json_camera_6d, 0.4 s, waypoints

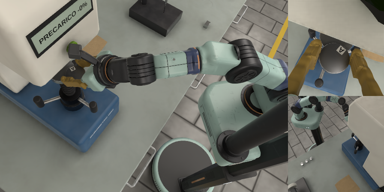R -174 -61 581, -76 -5 65, 43 -79 44, 48. Camera 1712, 10 -44 -89
{"arm": {"position": [-0.174, -0.061, 0.581], "rotation": [-0.493, -0.613, -0.618, 0.428, -0.789, 0.441], "gripper": 0.048}}

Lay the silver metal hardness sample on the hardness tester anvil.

{"arm": {"position": [-0.199, -0.074, 0.585], "rotation": [-0.328, -0.592, -0.736, 0.432, -0.787, 0.441], "gripper": 0.040}}
